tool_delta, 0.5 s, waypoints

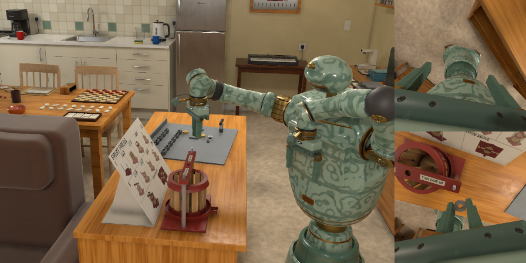R 8 564 1491, -1 100 1, -41 -1 91, 23. L 364 605 1270, 0 100 0, -52 0 86, 110. Base. Camera 832, 1 35 94, 100 -2 0

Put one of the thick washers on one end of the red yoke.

R506489526501501500477 L500500500 B500500500
